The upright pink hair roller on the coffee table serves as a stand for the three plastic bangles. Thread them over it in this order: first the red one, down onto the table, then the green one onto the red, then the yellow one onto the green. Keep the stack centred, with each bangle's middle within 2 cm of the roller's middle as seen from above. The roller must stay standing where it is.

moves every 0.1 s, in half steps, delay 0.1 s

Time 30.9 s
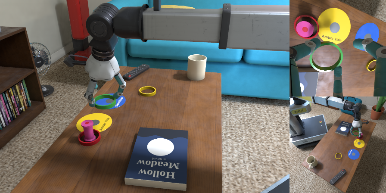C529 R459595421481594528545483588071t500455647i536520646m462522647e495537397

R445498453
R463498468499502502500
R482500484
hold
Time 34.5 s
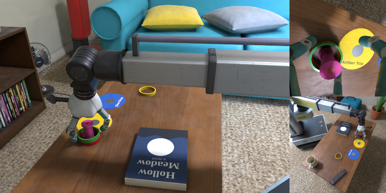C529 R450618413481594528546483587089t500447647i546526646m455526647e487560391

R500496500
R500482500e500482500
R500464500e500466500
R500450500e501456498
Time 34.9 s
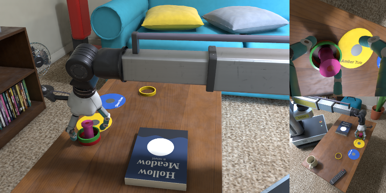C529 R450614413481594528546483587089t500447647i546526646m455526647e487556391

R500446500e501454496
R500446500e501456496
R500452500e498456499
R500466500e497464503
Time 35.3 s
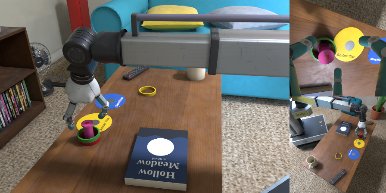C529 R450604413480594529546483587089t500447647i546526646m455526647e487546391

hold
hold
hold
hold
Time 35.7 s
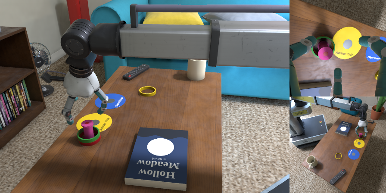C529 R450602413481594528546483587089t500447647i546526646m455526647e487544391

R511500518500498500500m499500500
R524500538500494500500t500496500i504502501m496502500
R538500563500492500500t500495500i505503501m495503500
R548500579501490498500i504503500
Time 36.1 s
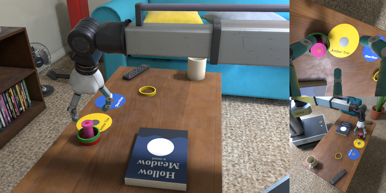C529 R455602421480594528543483589095t500444647i548528647m452528647e492544398

R553500589501490498500
R551500588500490500500t500499500
R551500588500490500500
R552500586500490500500
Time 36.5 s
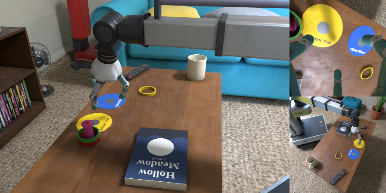C529 R466602440478594526536483592100t500442647i550529647m450529647e503544415

R554500587500490500500
R554500587500490500500
R551500588500490500500
R552500586500490500500
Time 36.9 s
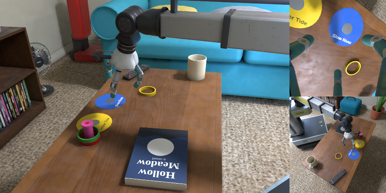C529 R477602458476594524529484594100t500442647i550529646m450529647e514544432

R554500587501490498500
R552498586501490498500
R551498584500490500500
R546500578502492501500
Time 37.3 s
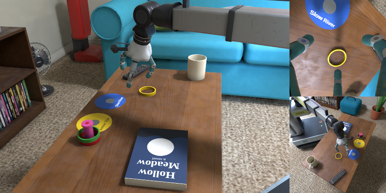C529 R489602476475594522522484596100t500442647i550529646m450529647e525544449

R536500561502494501500
R526500541500496500500
R513500520
hold
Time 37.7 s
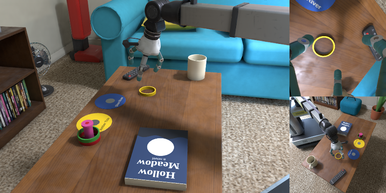C529 R495602486474594521518483597100t500442647i550529646m450529647e530544457

hold
hold
R500504500
R500518500e501518498
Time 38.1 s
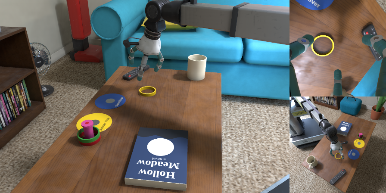C529 R495602486474594521518483597100t500442647i550529646m450529647e530544457

R500534500e500534500
R500548500e498542501
R500552500e498546501
R500548500e500546500
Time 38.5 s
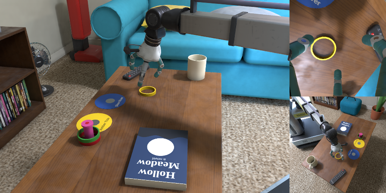C529 R495611486475594521518483597100t500442647i550529646m450529647e530553457

R500536500e503536497
hold
hold
hold
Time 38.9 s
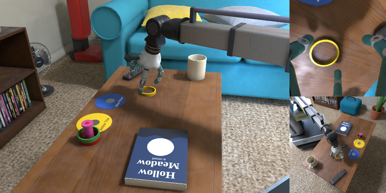C529 R495615486474594521518483597100t500442647i550529646m450529647e530557457

R500504500
R500516500e501516498
R500526500e501528498
R500528500e501528498
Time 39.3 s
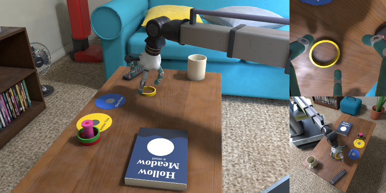C529 R495618486474594521518483597100t500442647i550529646m450529647e530560457

R500516500e501518498
hold
hold
hold
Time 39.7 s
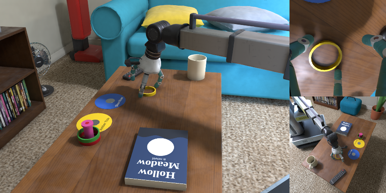C529 R495620486474594521519483597100t500443647i550529646m450530646e530562457

R500500500t500501500i499499500m501498500
Rt500505500i496497500m504497500
Rt500508500i493496500m507495500
Rt500511500i491495500m509494500
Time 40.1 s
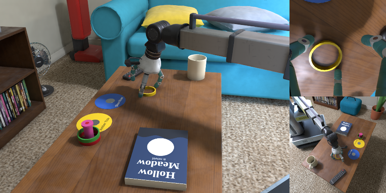C529 R495620486474594521518483597092t500447647i547527646m453527646e530562457

Rt500508500i495498500m505497500
Rt500504500i496497500m504497500
Rt500500499i498499500m502499500
Rt500503500i494496500m506496500
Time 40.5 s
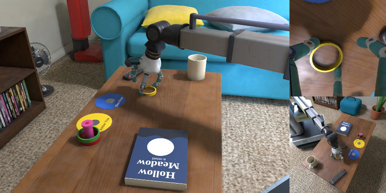C529 R495620486474594521518483597079t500453647i541524646m459524646e530562457

hold
Rt500505500i495497500
Rt500506499i496498499m505496499
Rt500506499m505495499
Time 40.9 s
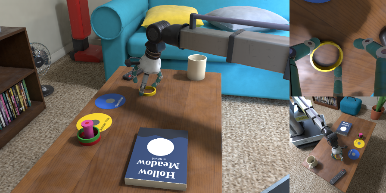C529 R495620486474594521518483597072t500455647i535520646m461524647e530562457

Rt500504500i499499500m504495500
Rt500503500i501501501m502495500
R500494500t500502500i502501501m501496500e501494498
R500478500i502501500e501480498
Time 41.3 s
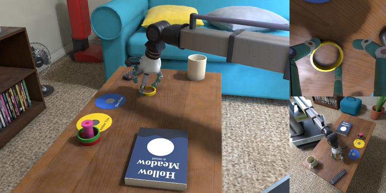C529 R495620486474594521518483597072t500455647i535520647m461524647e530562457

R500460500i502501500e501464498
R500448500t500502500m502497500e503454497
R500442500e506454495
R500442500t500504499i498499499m504495499e506456495
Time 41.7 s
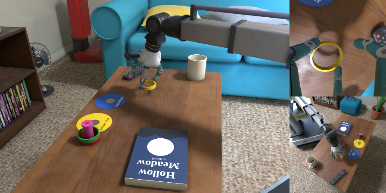C529 R495611486473594522519483597074t500454647i537521647m460524647e531553457

R500444500t500505499i497498499m505494499e503456497
R500454500e498456501
R500470500m504495499e495468503
Rt500503500i501501501m503495500
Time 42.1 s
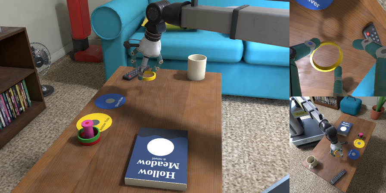C529 R495602486474594521518483597071t500455647i534520646m461523647e530544457

Ri502501501m502496500
Rt500502500
Ri502501500m502497500
hold
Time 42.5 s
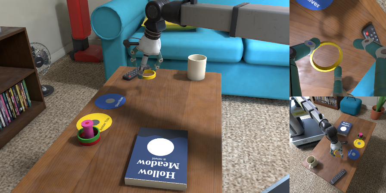C529 R495602486474594521518483597073t500454647i536521647m460523647e530544457

R493500488500498500500
R482500470500494500500t500504500i498499500m504496499
R468500445500490500500t500505499i497498499m506495498
R455500424500488500500
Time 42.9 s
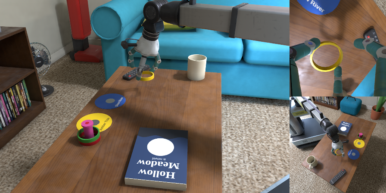C529 R491602480473594520515483597072t500455647i536520646m461524647e527544452

R447500411500486500500m504495499
R445500409500484500500t500503500i501501501m502495500
R445500409500484500500m501496500
R445500409500486500500t500502500i502501501
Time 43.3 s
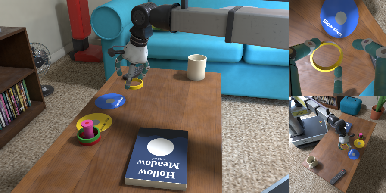C529 R479602461472594518504483598072t500455647i536520646m461524646e518544437

R447500411498486499500m502497500
R447500411498484499500i501501500
R447500410499484502500
R445500409499484502500m503496500
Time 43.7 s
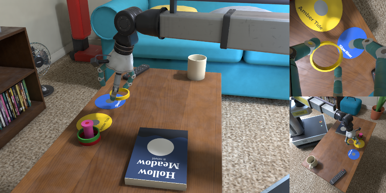C529 R467602441470594514493483598073t500455647i537521647m460524647e509544422

R445500409500486500500t500504499i498499499m504495499
R445500409500486500500t500505499i497498499m505494499
R449498412499486502500
R451498417499486502500i499499500m504495499
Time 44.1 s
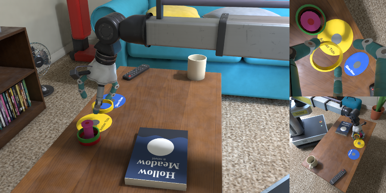C529 R456602422468594511483482597071t500455647i534520646m461523647e499544407

R458498429499488502500t500503500i501500501m503495500
R470498447500490500500i502501501m502496500
R484500470t500502500m502497500
R493500488498498499500i502501500
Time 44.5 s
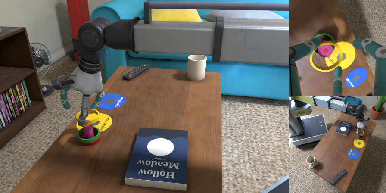C529 R449602410467594509476482595072t500455647i536520647m461523647e493544398

hold
Rm502497500
Rt500504499i499500499m503496499
R499504502t500505499i497498499m505495499
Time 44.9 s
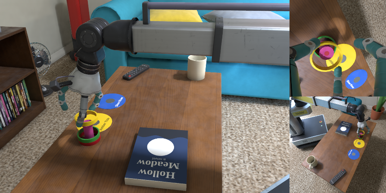C529 R449602410467594508476483595073t500455647i537521646m460523647e493544398

R500518500m506495499e502518501
R500536500m505495499e500534500
R500548500t500503500i500500501m504495500e500544500
R500550500i501501501m502495500e500546500
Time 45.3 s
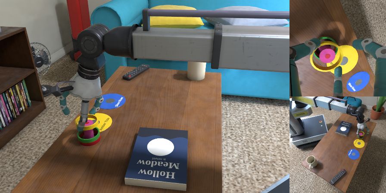C529 R449608410467594508476483596071t500455646i534520646m461524647e493550399

R500542500t500502500i502501501m502496500e502542499
R500526500i502501500e502528499
Ri502501500m502497500e502510499
Rt500502500
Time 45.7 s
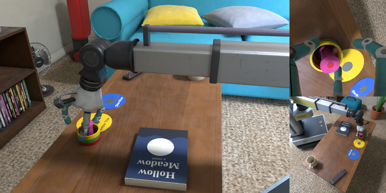C529 R449614410467594508476483595073t500455647i537521647m461523647e493556398

hold
R500500500t500505499i498499499m504495499
Rt500506499i497498499m505495499
Rt500503500i498499500m503497500
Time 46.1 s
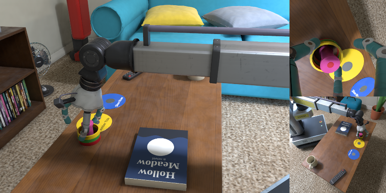C529 R449614410467594508476483595072t500455647i536520646m461523647e493556398

Rt500499500i501501500m500499500
Ri503502501m499500500
Rt500498500m499500500
Ri503501500m498500500
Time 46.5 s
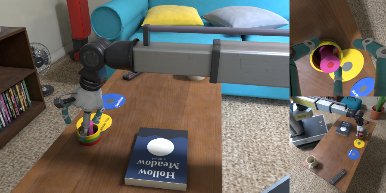C529 R449614410467594508476483595075t500453647i537521647m460524647e493556399

Rt500498500i502501500m498501500
Rt500496500i505503500m495502500
Rt500493500i509505500m493504500
Rt500490500i511506500m491505500
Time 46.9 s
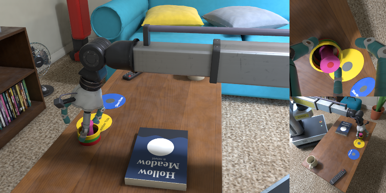C529 R449614410467594508476483596084t500449647i542524647m456526647e493556399

Rt500493500i508505500m494503500
hold
hold
hold
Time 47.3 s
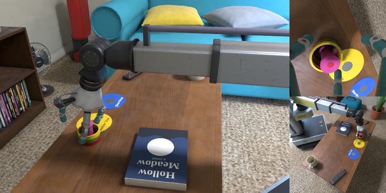C529 R449614410467594508476483596099t500442647i550529647m451529647e493556399

hold
R500498500
R500488500e502490499
R500474500e502474499
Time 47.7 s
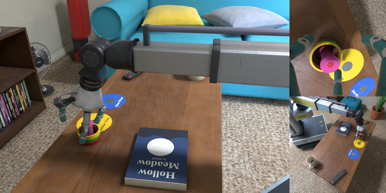C529 R449613410467594508476483595099t500442647i550529647m451529647e493555399

R500458500e502462499
R500448500e507456498
R500440500e509454496
R500442500e507456498
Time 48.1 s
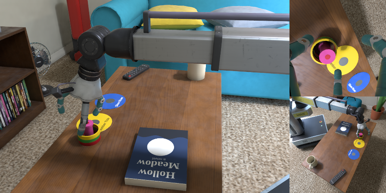C529 R448604410466594509476482595099t500442647i550529647m451529647e494546398

R500444500e505456497
R500444500e502456499
R500444500e502456499
R500444500e502456499
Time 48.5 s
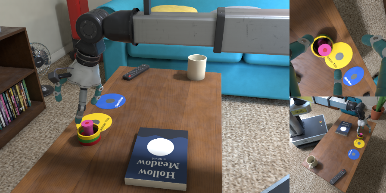C529 R448594410466594509476482595099t500442647i550529647m451529647e494536398

R500446500e502456499
R500448500e500456500
R500458500e496456501
R500474500e498472499
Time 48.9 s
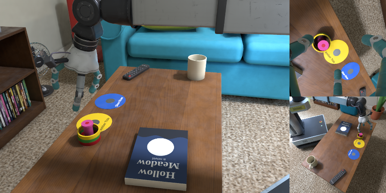C529 R449584410467594508476483595099t500442647i550529647m451529647e493526398

R500490500500500500500
hold
hold
R500500500
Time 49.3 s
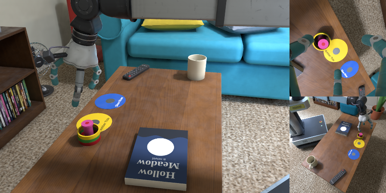C529 R449583410467594509476483595099t500442647i550529647m451529647e494525398

hold
hold
hold
hold
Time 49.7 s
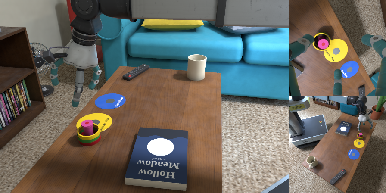C529 R449583410467594508476483595099t500442647i550529647m451529647e494525398

hold
hold
hold
hold
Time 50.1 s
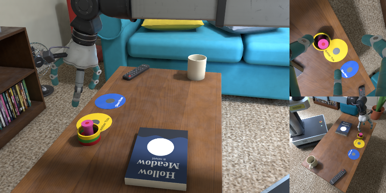C529 R449583410467594508476483595099t500442647i550529647m451529647e494525398

hold
hold
hold
hold
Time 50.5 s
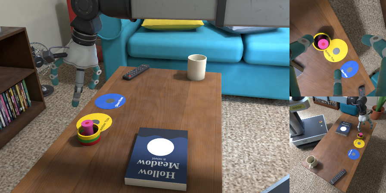C529 R449583410467594508476483595099t500442647i550529647m451529647e494525398

hold
hold
hold
hold
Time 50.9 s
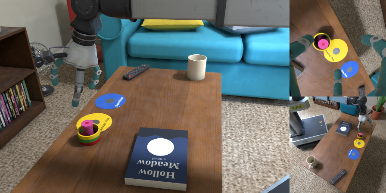C529 R449583410467594508476483595099t500442647i550529647m451529647e494525398

done
